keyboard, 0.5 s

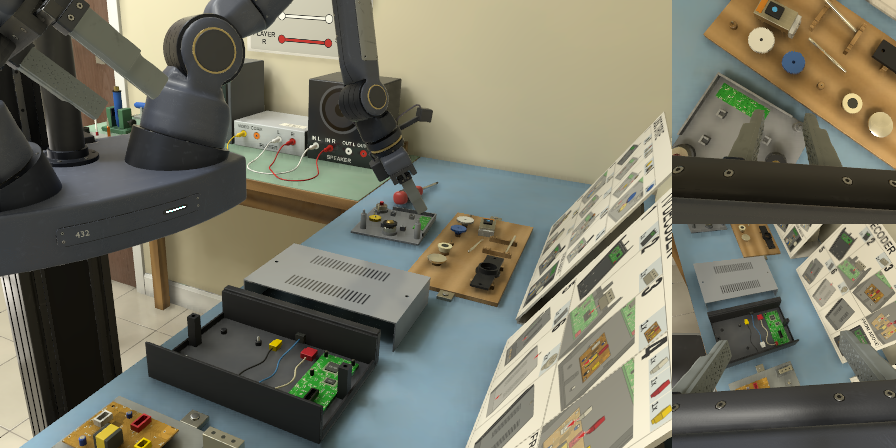R -181 91 491, 66 67 35, 67 -31 -68, 110. L 171 379 1042, 52 86 4, 8 0 -100, 39. Base. Camera 454, 2 38 92, 100 -4 0

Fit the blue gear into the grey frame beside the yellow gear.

L> d72 f15 s2 q10
